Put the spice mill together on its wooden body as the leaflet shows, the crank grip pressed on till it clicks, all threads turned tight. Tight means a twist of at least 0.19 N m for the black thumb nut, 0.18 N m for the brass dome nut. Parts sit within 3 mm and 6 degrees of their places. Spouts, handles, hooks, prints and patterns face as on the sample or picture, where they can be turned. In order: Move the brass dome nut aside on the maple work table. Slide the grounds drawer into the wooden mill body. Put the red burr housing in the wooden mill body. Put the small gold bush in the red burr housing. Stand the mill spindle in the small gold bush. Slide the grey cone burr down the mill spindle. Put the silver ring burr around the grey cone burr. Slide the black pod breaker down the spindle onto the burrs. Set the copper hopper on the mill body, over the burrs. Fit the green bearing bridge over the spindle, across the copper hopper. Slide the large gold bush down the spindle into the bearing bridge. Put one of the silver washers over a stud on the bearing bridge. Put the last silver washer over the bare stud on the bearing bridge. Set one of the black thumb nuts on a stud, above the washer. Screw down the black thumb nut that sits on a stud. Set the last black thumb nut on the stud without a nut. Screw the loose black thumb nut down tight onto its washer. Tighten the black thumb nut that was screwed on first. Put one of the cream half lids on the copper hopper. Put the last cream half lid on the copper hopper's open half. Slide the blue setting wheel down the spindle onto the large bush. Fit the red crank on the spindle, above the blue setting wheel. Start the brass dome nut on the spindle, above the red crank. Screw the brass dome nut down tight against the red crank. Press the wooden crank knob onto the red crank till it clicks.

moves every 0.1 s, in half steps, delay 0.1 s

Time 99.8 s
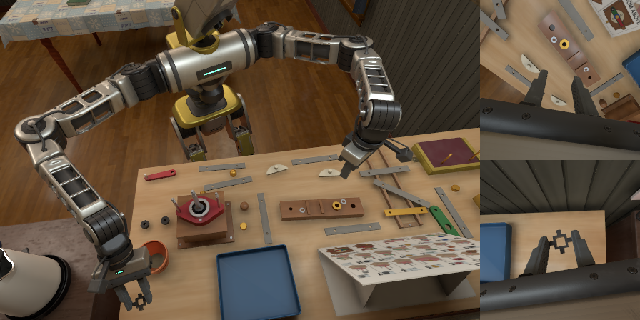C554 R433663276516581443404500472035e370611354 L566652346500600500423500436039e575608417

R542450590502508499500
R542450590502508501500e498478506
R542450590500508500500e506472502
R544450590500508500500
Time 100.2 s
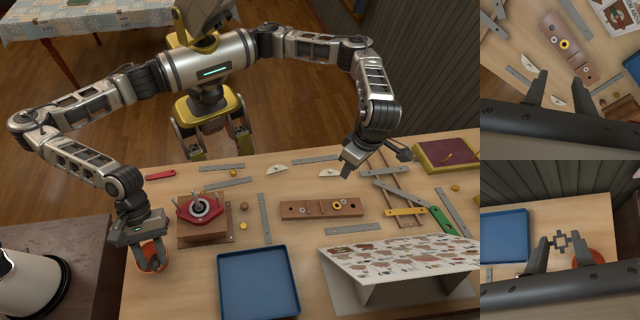C554 R441654292513581443403500477035e369606355 L566652346500600500423500437039e575608417

R544450590502508501500
R544450590502506501500
R542450590502506501500
R542450592502508501500e543450490
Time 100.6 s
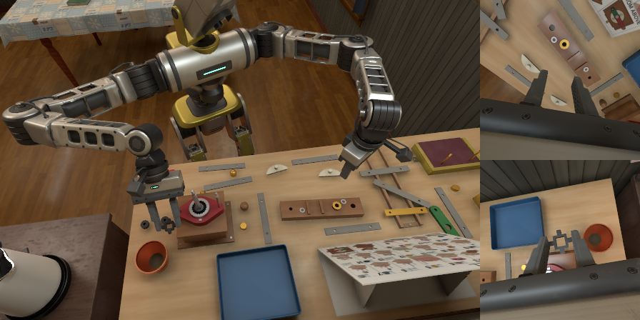C554 R451641313510581442401500484035e374600354 L566652346500600500423500436039e575608417

R542456590502508501500e548444491
R538480576500506500500
R529510557500504500500
R516530532
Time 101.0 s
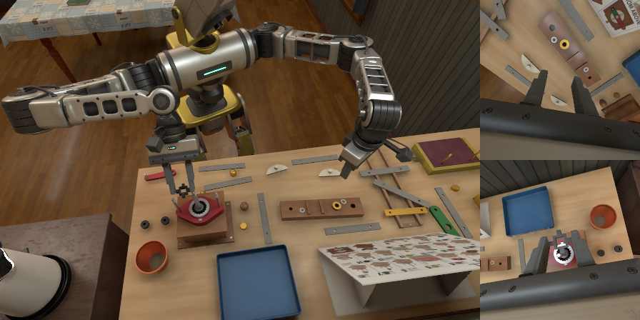C554 R458637329507580441401500489035e383591352 L566652346500600500423500436039e575608417

R505534510
R500528500
R500520500
hold
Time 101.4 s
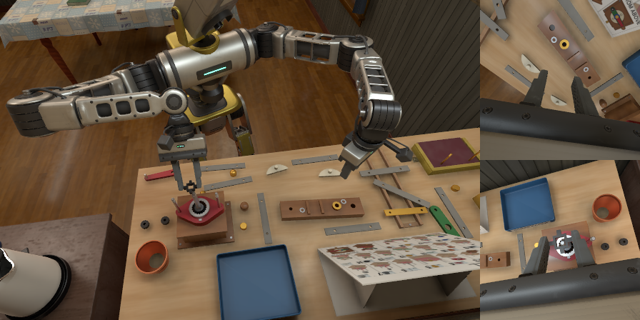C554 R459642330507581441401500489035e384593350 L566652346500600500423500437039e575608417

hold
hold
R500504500502502501500
R500508500502504501500
R500512500
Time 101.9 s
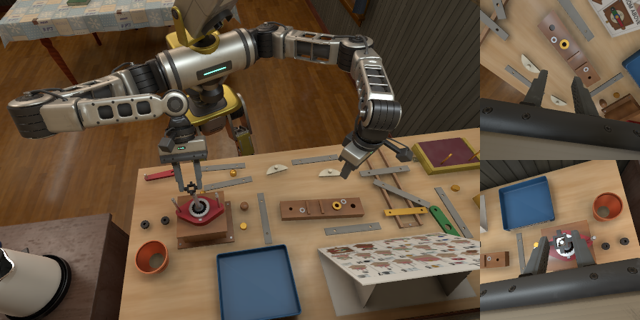C554 R459644331506581442401500489035e385593350 L566652346500600500423500436039e575608417

R500514500
R500518500
R500522500
R500522500
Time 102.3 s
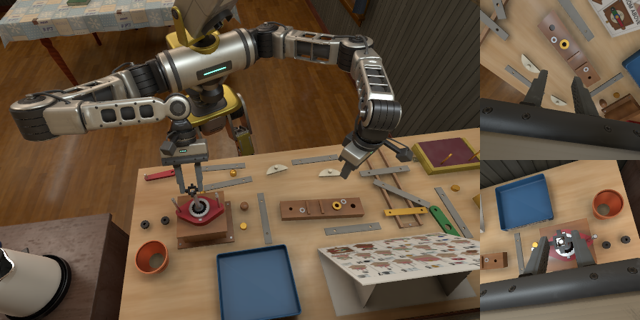C554 R459648331505581442400500490035e386594349 L566652346500600500423500436039e575608417

R500520500
R500518500
R500514500
R500508500e502496501
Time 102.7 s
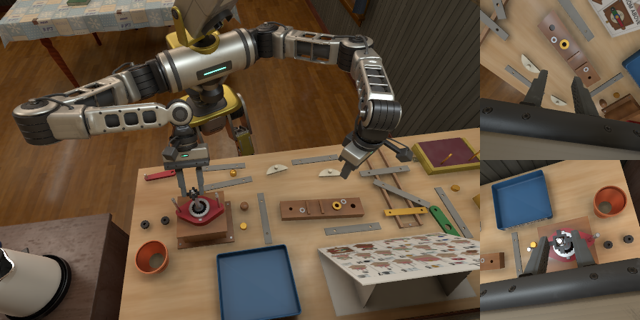C554 R459651330506581442400500490035e386596348 L566652346500600500423500436039e575608417

hold
hold
R500520500
R500540500
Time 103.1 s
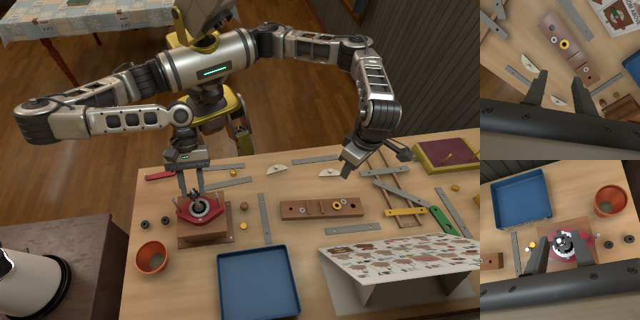C554 R459652330506581442400500490035e386596348 L566652346500600500423500436039e575608417

R500554500
R500554500
R499550502
R499540502
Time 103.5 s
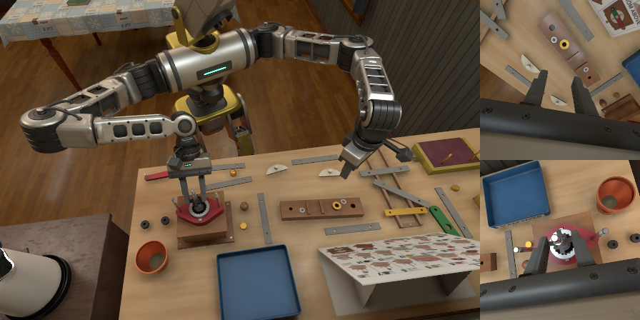C554 R459663330505581442400500490035e388601345 L566652346500600500423500436039e575608417

R500528500
R500518500e505502497
R500508500
R500502500
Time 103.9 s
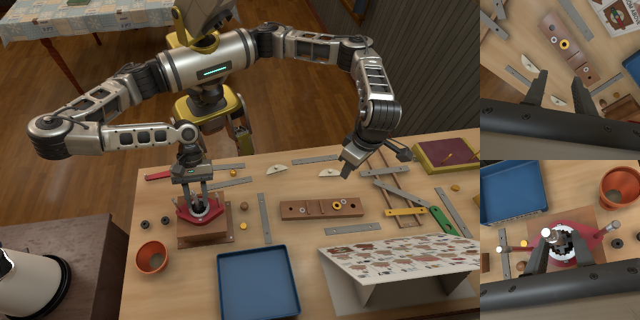C554 R459669331505581442400500490035e389603344 L566652346500600500423500436039e575608417

hold
hold
R500504500
R500508500
R500510500
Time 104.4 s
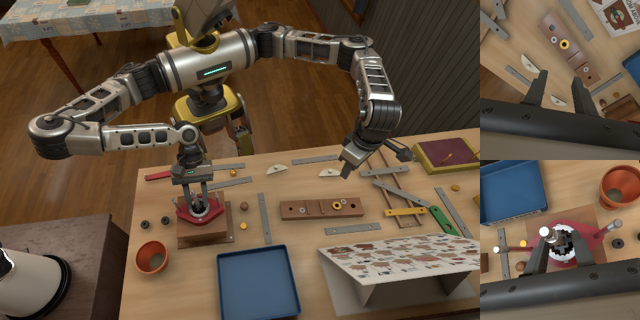C554 R459670331505581442400500490035e390603344 L566652346500600500423500436039e575608417

R500508500
R500506500
hold
hold
R500500500
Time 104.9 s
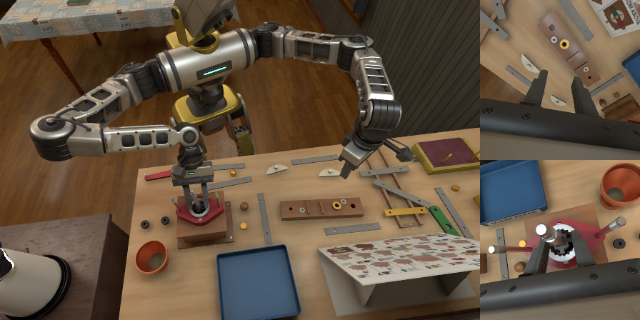C554 R459671331506581442400500490035e390604344 L566652346500600500423500436039e575608417

R500500500500500500513
hold
hold
hold
R500496500
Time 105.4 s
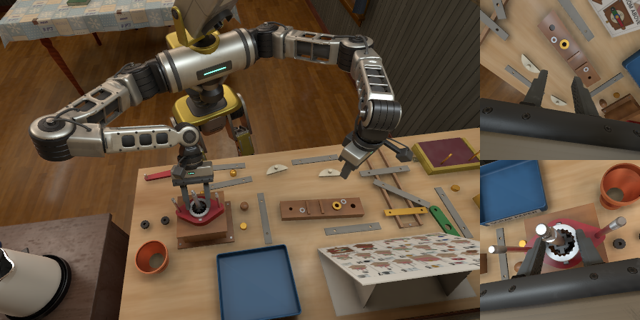C554 R459671330506581441400500490048e390604344 L566652346500600500423500436039e575608417

R500476500
R500450500
R497426497502500501500
R495412490506500502500e470458524
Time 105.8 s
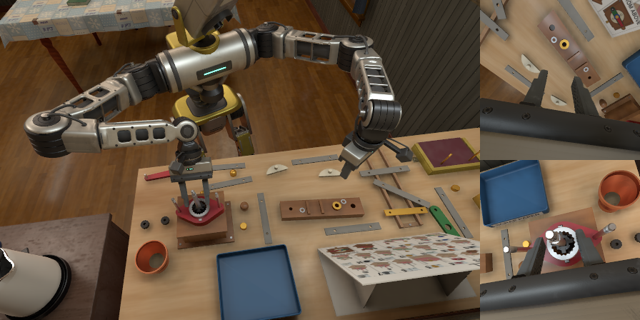C554 R458659330506582442400500490048e387600346 L566652346500600500423500436039e575608417

R490408478512498501500
R484410468516498503500
R478422456522498504500
R474432448527498506500
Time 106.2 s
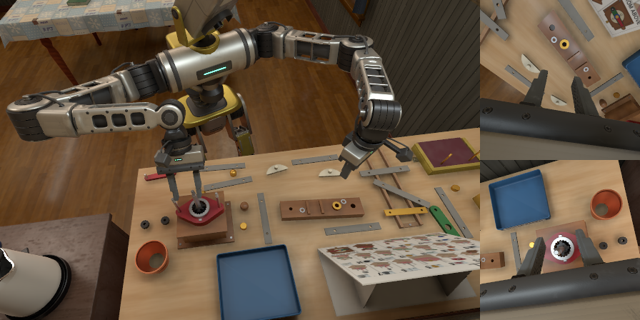C554 R455643324505587452401499489048e381595351 L566652346500600500423500436039e575608417

R474446448526496504500
R478456456522496502500
R482470468516498503500
R489480480510498503500
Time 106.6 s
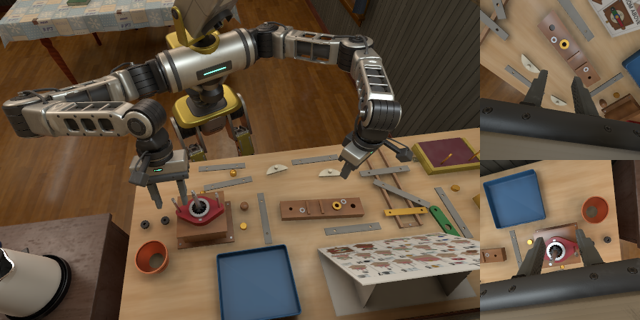C554 R450632314504595468401499486048e380594352 L566652346500600500423500436039e575608417

R495490490
R499496498502500501500
R500500500
hold
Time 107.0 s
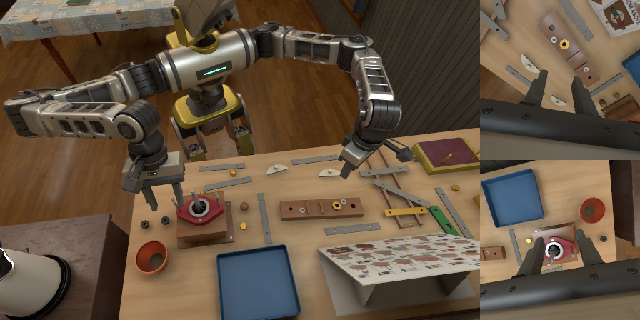C554 R450632313503595470401499486048e381593352 L566652346500600500423500436039e575608417

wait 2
B497500503
B489500514
B477499530
R501498504 L501498504 B465499546
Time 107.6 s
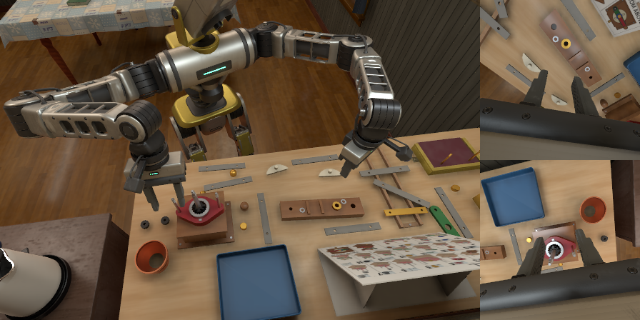C554 R452632315504595470401499484048e383593352 L568652351500600500424500434039e574608426

L500498506 B455498558
R501498502 L501498504 B449497566
R502498501 L501498502 B445496571
B445496571
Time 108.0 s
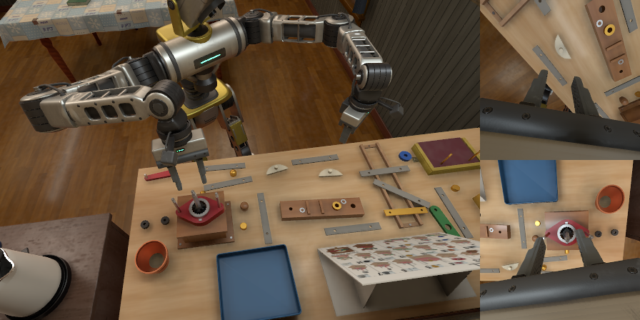C554 R466632333509595471406499467048e391593357 L573652389500600500437500422039e565608466

B448497568
B454497561
B462498550
R499502498 B472499536
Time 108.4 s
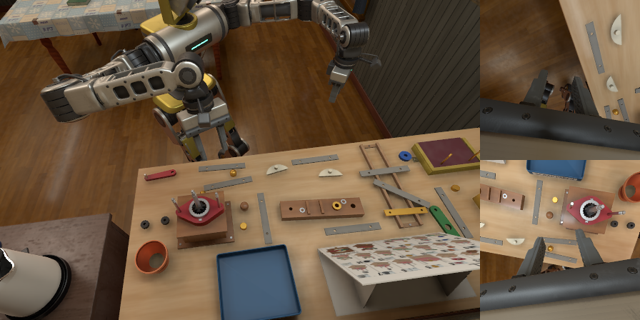C554 R476631355515595473414499449048e398593364 L571652430500600500453500412039e550608502

L499502496 B485500520
B498500510
R499502496 L502502494 B513500515
R501502496 B528500530
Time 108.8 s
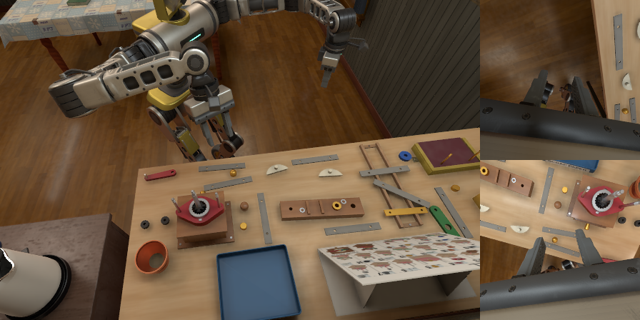C554 R480632361516595474417499444048e403593363 L569652441500600500459500409039e547608509

L504502501 B541502547
R508502500 B550503560
L503502503 B555504567
B556503568
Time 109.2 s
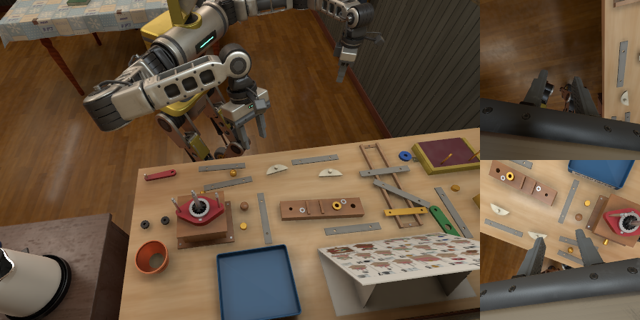C554 R518632359520595477428499431048e440593350 L593652454500600500475500403039e558608517

B553503564
B546502555
L498500499 B534502541
B520501524
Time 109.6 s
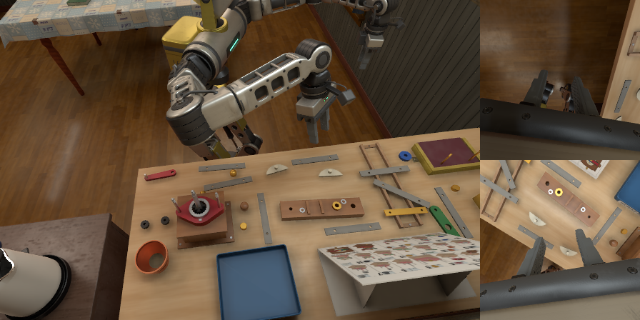C554 R552632364523595481439499420048e479593342 L611652469500600500490500401039e568608527

R494498500 B507501507
R492498498 L497496497 B501500494
B501500484
B505500476
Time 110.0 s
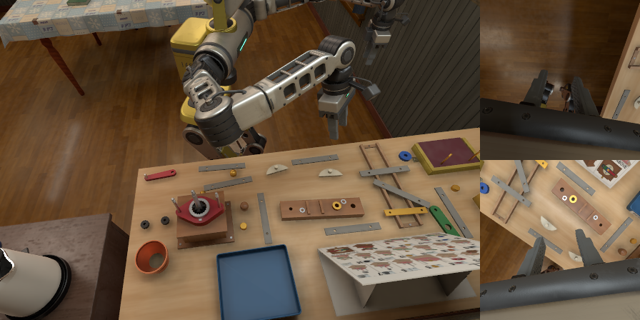C554 R556631364524595481441499420048e480593341 L614652470500600500491500400039e570608525

L501502498 B508500467
B510499459
R499500498 L499500498 B512499451
B513499444
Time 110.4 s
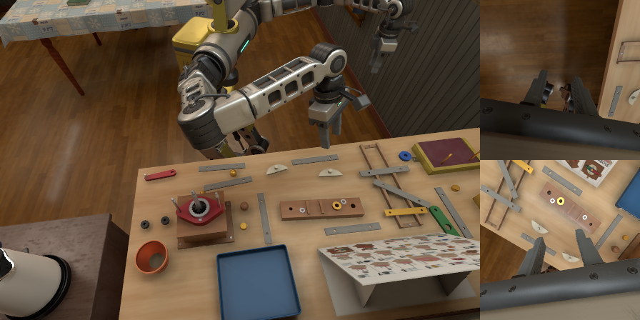C554 R547632352521595478431499427048e469594339 L617652450500600500479500402039e580608511

L501500498 B515499438
R498500499 L501500498 B516499432
B517499427
B517499423
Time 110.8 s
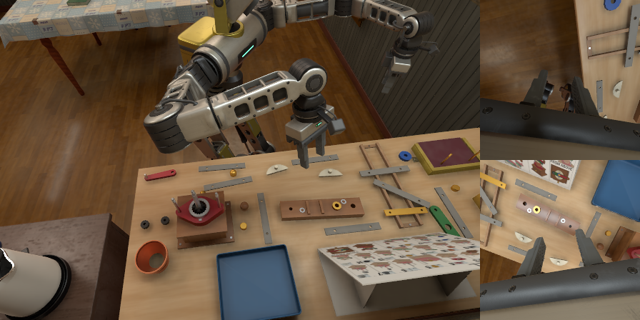C554 R531632338517595475420499440048e450594339 L618652422500600500463500407039e593608485

B518499420
B519499418
B519499417
R500502500500502500500 B519498416
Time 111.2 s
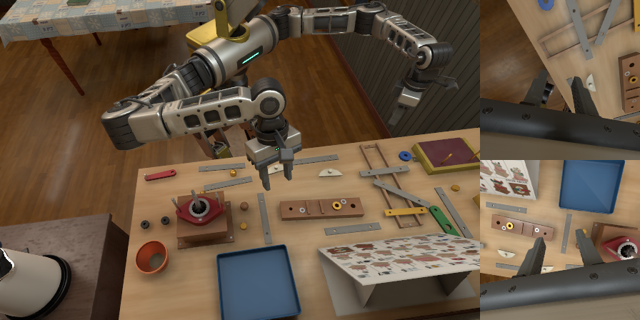C554 R507632323511595472408499461048e427594344 L611652385500600500442500419039e601608451

B519498417
R498500499 B519498419
B518499422
B517499425
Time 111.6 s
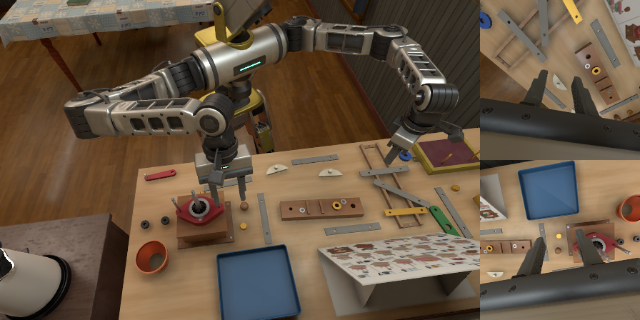C554 R475632314503595470401499488048e406594354 L592652345500600500422500437039e601608416

B516499429
B515499435
B514499441
R502500501 B512500448
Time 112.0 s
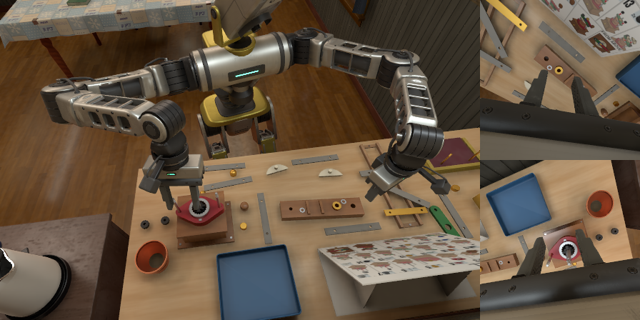C554 R453632313497595470400499506048e391594365 L574652323500600500412500452039e595608388

B510500456
R502500501 B508500464
L502500501 B506500472
L502500501 B504500481
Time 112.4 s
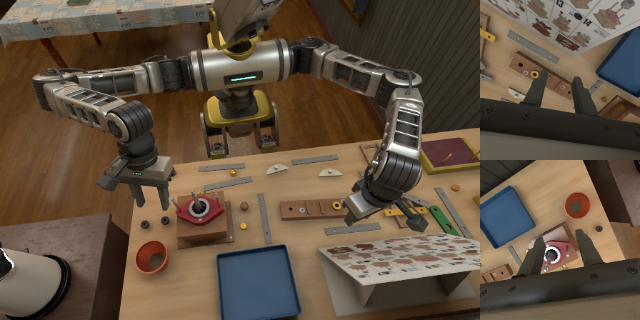C554 R439632315494595470402499518048e384594373 L559652309500600500407500463039e589608373

R502500501500498500500 B503500490
R502500499 L503500503
R502500499 L502500501
hold
